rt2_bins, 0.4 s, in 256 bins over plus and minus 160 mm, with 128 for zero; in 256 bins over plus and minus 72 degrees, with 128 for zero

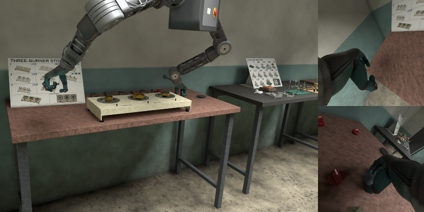R 202 -473 15, 0 0 -100, -27 -96 0, 41, tips 15 17 124, 24 73 125, 6 74 125, -10 40 63. L 487 399 177, 0 -1 -100, -92 -39 0, 18, tips 17 -24 106, 17 -71 107, 6 -43 74, -10 -40 66. Base. Camera -439 1311 490, 39 -88 -27, -90 -42 6

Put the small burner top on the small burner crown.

0 128 128 140 128 128 128 185 128 129 128 128 127 128 128 127 128 128 128 126 128 128 128 128 128 128 206 128 128 128 128 128 128 128 128 128 128 128 128 128 128 128
